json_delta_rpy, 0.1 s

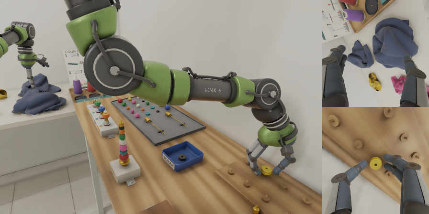R 371 -641 34, 0 1 -100, -30 95 1, 37, tips 0 -27 146, 12 26 146, -12 27 146. L 521 466 149, 49 27 -83, -80 -25 -55, 126, tips 0 75 145, 12 -74 147, -12 -74 147. Base. Camera -157 -542 419, 84 37 -40, 41 -91 1

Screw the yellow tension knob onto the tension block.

{"right": {"grip": 0.23, "thumb": {"thumb_x": 0.0, "thumb_y": 5.9, "thumb_z": -1.0}, "index": {"index_x": 0.0, "index_y": -5.1, "index_z": -0.1}, "middle": {"middle_x": 0.0, "middle_y": -8.2, "middle_z": -0.1}}}
